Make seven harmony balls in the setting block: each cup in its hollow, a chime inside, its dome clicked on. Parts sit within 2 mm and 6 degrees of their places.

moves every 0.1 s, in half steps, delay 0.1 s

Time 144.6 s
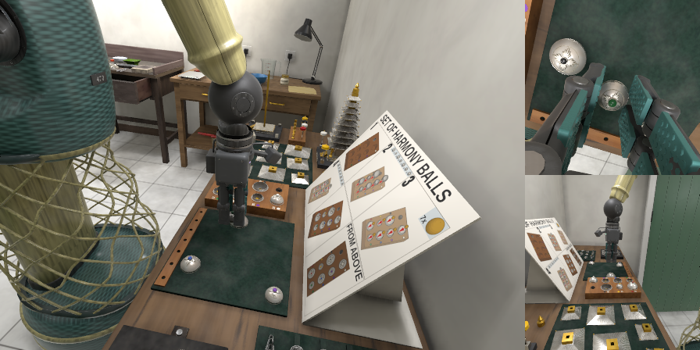C532 R490586356500600499493499400026e434422342

R466504599503506501500e515486583
R467508597503506501500e514488582
R468508587500506500500e512494574
R475510574500506500500e510498563
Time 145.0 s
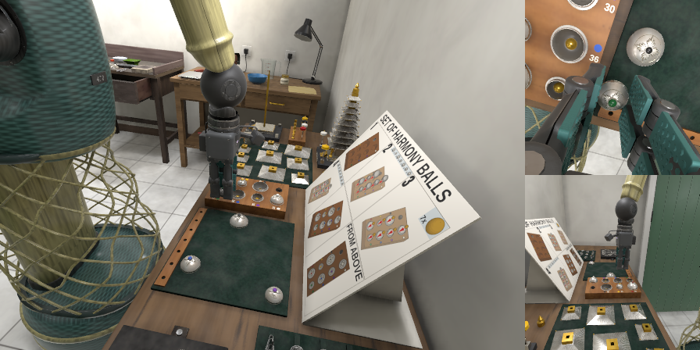C532 R483587378500600500488500401026e438418363

R483508551503504501500e507500542
R490506531503502501500e506502522
R495504512e502502508
R499502503e500502500
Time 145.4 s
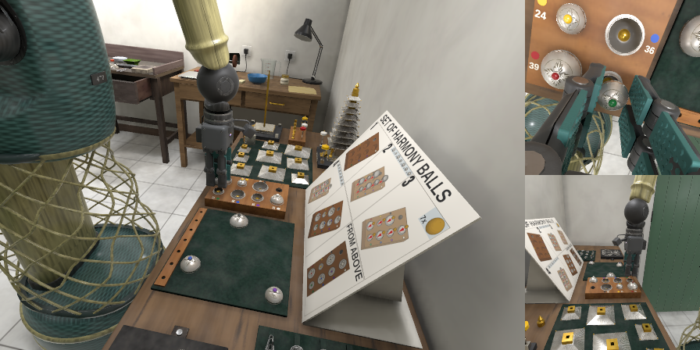C532 R478589390500600500485500401026e439418374

Re500500496
hold
R500502500
R498510501
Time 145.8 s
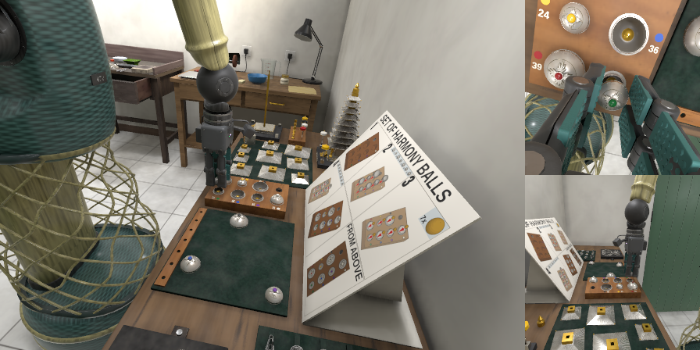C532 R478589390500600500485500401026e439418374

R498516501
R500520500
R500520500
R500516500
